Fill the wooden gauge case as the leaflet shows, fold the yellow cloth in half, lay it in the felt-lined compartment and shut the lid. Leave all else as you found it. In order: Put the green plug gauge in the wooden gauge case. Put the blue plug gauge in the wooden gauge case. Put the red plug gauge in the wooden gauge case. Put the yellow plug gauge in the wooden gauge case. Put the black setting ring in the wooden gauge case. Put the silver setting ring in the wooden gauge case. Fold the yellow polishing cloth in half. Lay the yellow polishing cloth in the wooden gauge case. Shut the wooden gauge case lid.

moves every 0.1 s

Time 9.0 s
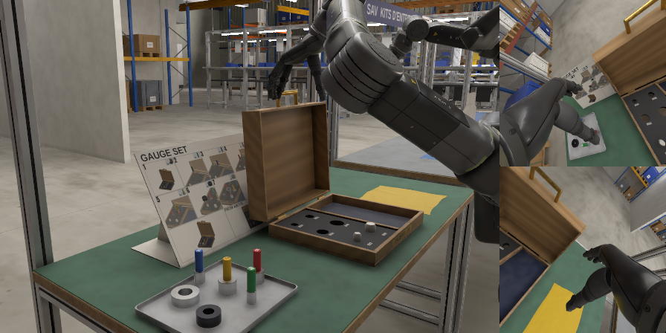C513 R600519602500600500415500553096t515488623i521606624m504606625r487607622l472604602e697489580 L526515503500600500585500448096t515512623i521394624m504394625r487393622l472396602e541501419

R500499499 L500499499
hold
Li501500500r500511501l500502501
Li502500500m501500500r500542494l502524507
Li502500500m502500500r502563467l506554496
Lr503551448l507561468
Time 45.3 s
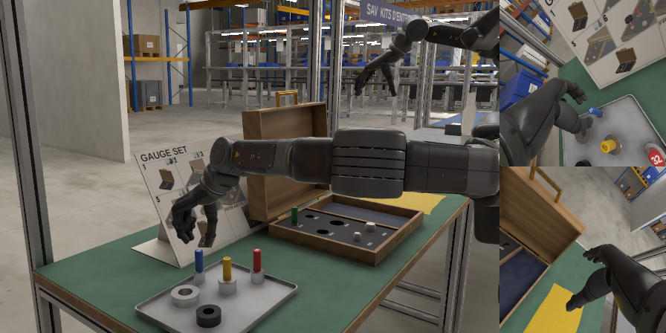C513 R599519601500600500415500553096t515488623i521606624m504606625r487607622l472604602e696489580 L469590467500600500586500450036t515478625i524428625m506428625r490460566l479461559e539531393

hold
hold
L501499501
L502499502
hold
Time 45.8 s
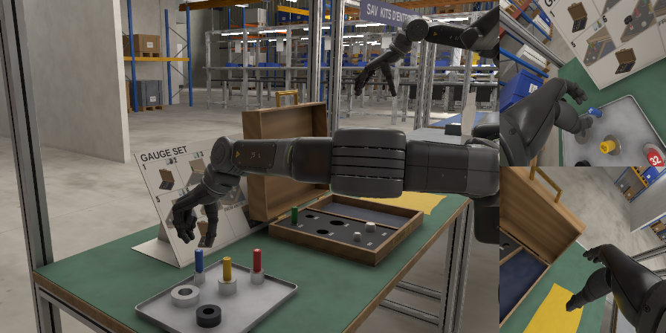C513 R599519601500600500415500553096t515488623i521606624m504606625r487607622l472604602e696489580 L470590468500600500586500450036t515478625i524428625m506428625r490460566l479461559e539531393

L501498500
hold
L500500500t500497500m500502500
L501510500499500500500t500494500i500503501m500505500
L502522501m500505500e498502503
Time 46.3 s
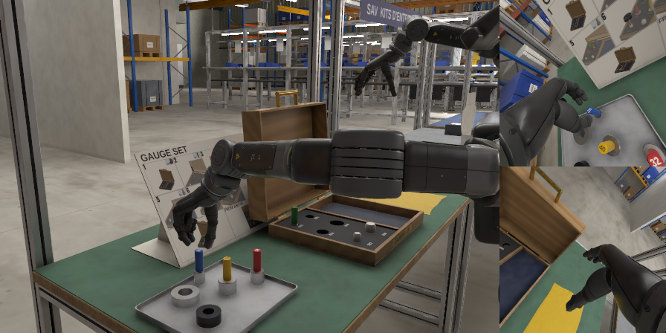C513 R599519601500600500415500553096t515488623i521606624m504606625r487607622l472604602e696489580 L470592468500600499587500450030t515474625i524429626m506431625r490460566l479461559e538531394

L502529501t500495500i500504500m500505500
L501530500t500495500i500506500m500505500
L500524499t500495500i500506500m500505500
L501515499t500496500i500505500m500505500
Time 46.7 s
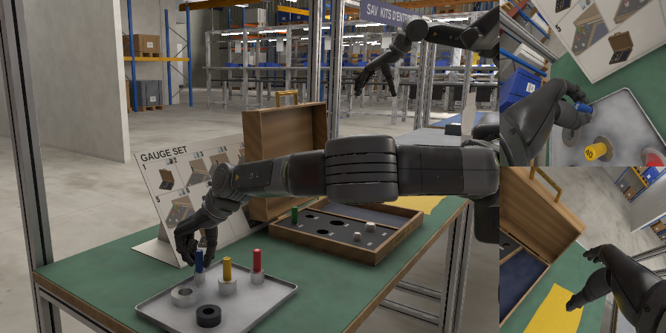C513 R599519601500600500415500553096t515488623i521606624m504606625r487607622l472604602e696489580 L470603468500600499586499450017t515468625i524435626m506437625r490460566l479461559e537534395

Lt500495500i500506500m500505500
L501501499t500495500i500506500m500505500
Lt499500500i500506500m500500499
Lt500495498i500502499m500503498
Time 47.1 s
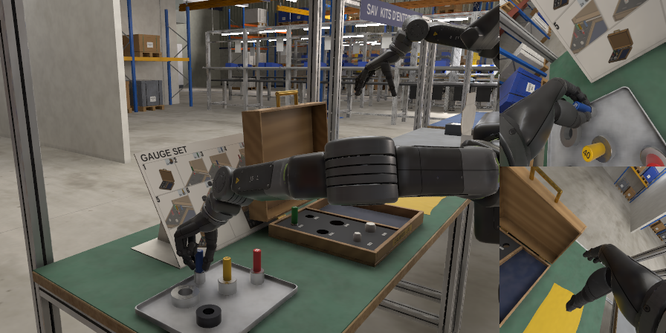C513 R599519601500600500415500553096t515488623i521606624m504606625r487607622l472604602e697489580 L470605468500600499586499450013t515468625i524441626m506439625r490460566l479461559e537535396

L501499500t501489496i499503498m500505497r500500497l500499498
Lt501487496i499503498m500506498l501500497
Li499504498r500500497l501499497
Lr500500497l501499497
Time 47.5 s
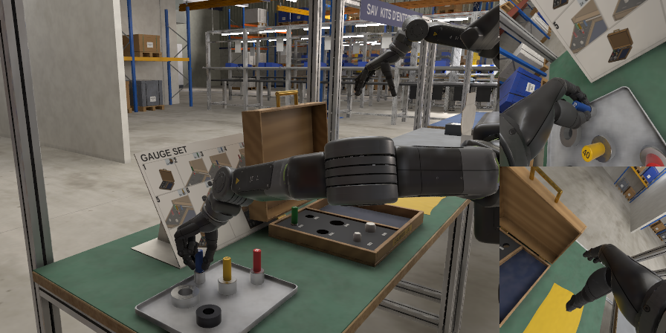C513 R599519601500600500415500553096t515488623i521606624m504606625r487607622l472604602e696489580 L470605468500600499586499450011t516465624i524440625m507439625r490460563l479461556e537535396

L501497500r500500497
L501489501r500500497l500500498
L503479503m499507498r500500497l500500498
L512471512500501500500i499505499l500500498
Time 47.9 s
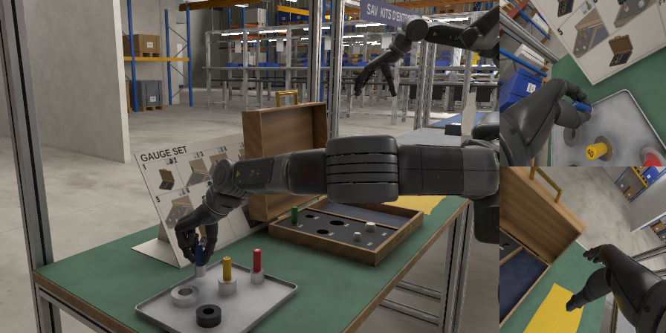C513 R599519601500600500415500553096t515488623i521606624m504606625r487607622l472604602e696489580 L472598470500600499586499449011t516465624i524440625m506439626r490460559l479460553e537533395

L523470523m499507497r500499498l500499498e500486503
L532473533500501500500t501487496m500508497r500499498e499484509
L537479537500501500500t501486495i499506498m500508496l500499499e497486513
L539484539500501500500t501485495r499499499l500499499e495488518
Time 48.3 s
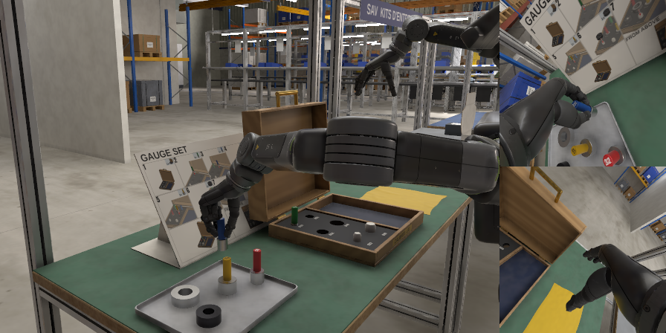C513 R599519601500600500415500553096t515488623i521606624m504606625r487607622l472604602e697489580 L484590483500600499586500448010t516465624i524441625m506440626r490459557l479459552e537528398

L539485539500501500500e495486521
L540485539500501500500r500499499e495485524
L541485539500501500500e495485527
L540486539500502500500e495487530
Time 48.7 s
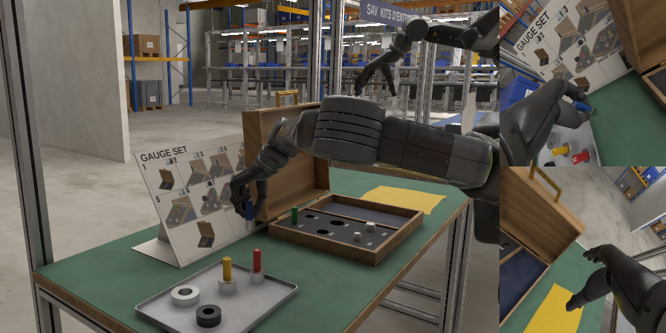C513 R599519601500600500415500553096t515488623i521606624m504606625r487607622l472604602e696489580 L500584499500600499585500447010t516465624i524441625m506440625r490458556l478458551e535522408

L540486539r499498499e496486533
L540486539500501499500e498484536
L541486539500502499500e500484538
L540487539500502500500e501487540
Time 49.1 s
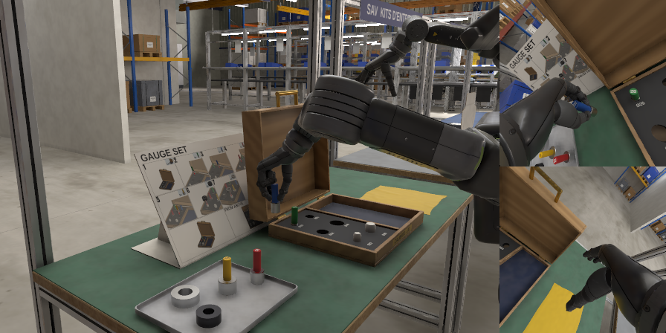C513 R599520602500600500415500553096t515488623i521606624m504606625r487607622l472604602e696489580 L516579516500600499584499445010t516465624i524441625m506440625r490457556l478458551e533516423

L539489539500502500500e503488542
L538492541500502500500e505489544
L537498543500503500500e507493548
L534506543501503500500e508499549
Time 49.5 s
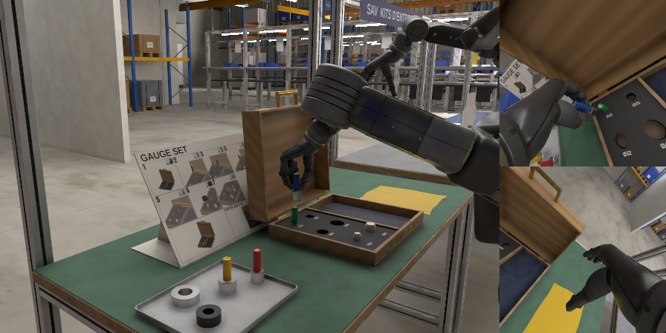C513 R599520602500600500415500553096t515488623i521606624m504606625r487607622l472604602e696489580 L532578534500600499582499442010t516465624i524441625m506440625r489457556l478458551e535512441

L531513543501503500500e509505549
L525523540501503500500e508512545
L520530536500503500500
L513527525
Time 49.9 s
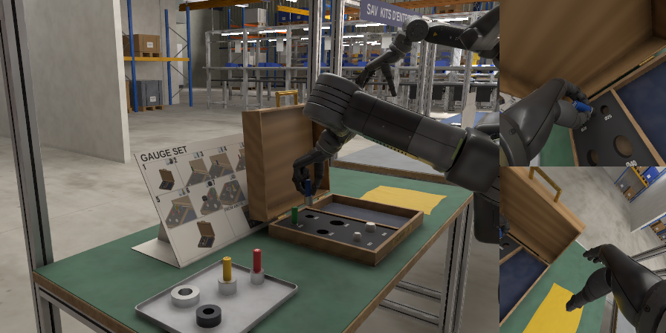C513 R599520602500600500415500553096t515488623i521606624m504606625r487607622l472604602e696489580 L541588551500600498579499439010t516465624i524441625m506440625r489457556l478458551e539516461

L508521514501501500500
L503512505
L501505501
hold
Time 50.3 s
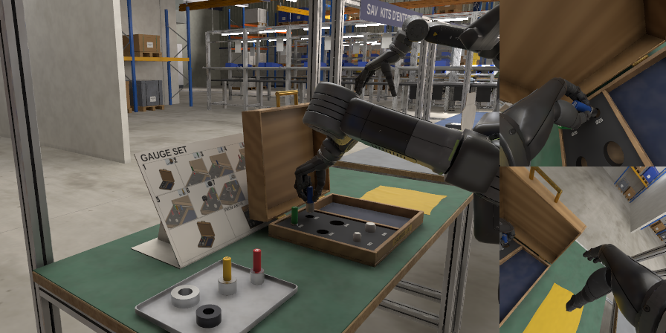C513 R599519602500600500415500553096t515488623i521606624m504606625r487607622l472604602e696489580 L543593554500600499579499439010t516465624i524441625m506440625r489457556l478458551e539520466

hold
hold
hold
L500498499
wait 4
L500499498
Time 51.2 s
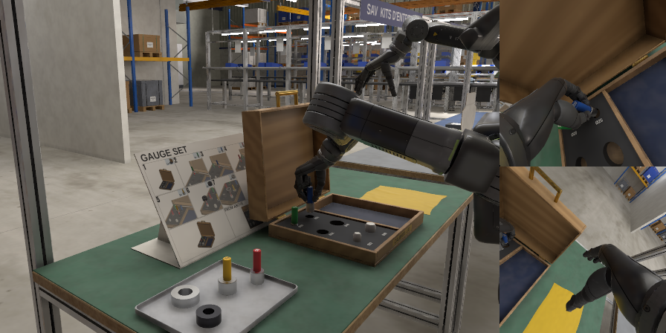C513 R599520602500600500415500553096t515488623i521606624m504606625r487607622l472604602e696489580 L543593554500600499579499439010t516465624i524441625m506440625r489457556l478458551e539520466

L499499497
hold
hold
hold
L501498499
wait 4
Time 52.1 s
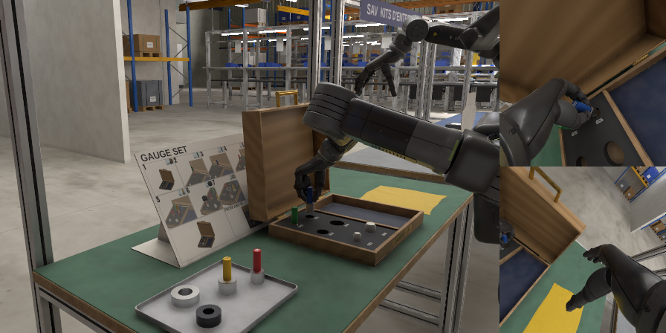C513 R599520602500600500415500553096t515488623i521606624m504606625r487607622l472604602e696489580 L542593553500600499579499439010t516465624i524441625m506440625r489457556l478458551e539521466

L501503499501500502500
L502507499502500504500
L502510498
L501510498e500505503
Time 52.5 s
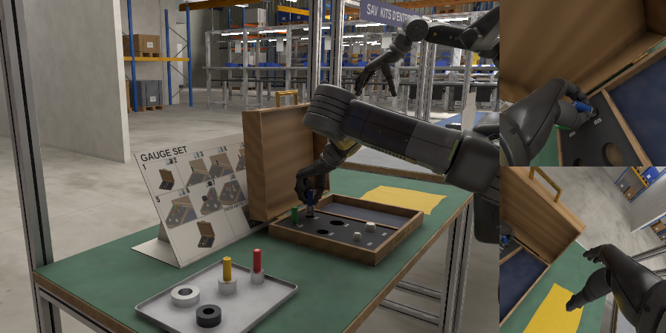C513 R600520602500600500415500553096t515488623i521606624m504606625r487607622l472604602e696489580 L543596554497600501579503439010t516465624i524441625m506440625r489457556l478458551e539522466

L500512498501500500500e500505503
L500513499
L500512499
L500508499
